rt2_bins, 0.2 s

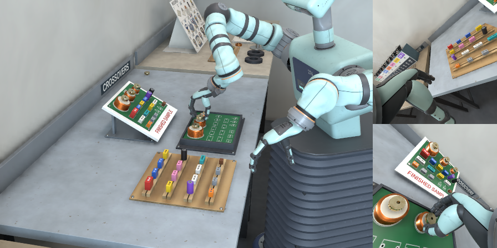R 500 -38 908, 0 0 -100, 65 -76 0, 30, tips 13 18 105, 18 61 106, 3 60 106. L 475 471 994, 0 0 -100, -100 1 0, 81, tips 13 10 103, 18 -89 104, 3 -90 105. Base. Camera 932 1358 1538, -24 -88 -41, -97 26 1

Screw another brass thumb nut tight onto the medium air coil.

0 128 128 128 129 129 212 160 128 128 128 128 128 128 128 128 128 128 128 128 128 128 128 0 128 128 128 128 128 128 128 128 128 128 128 128
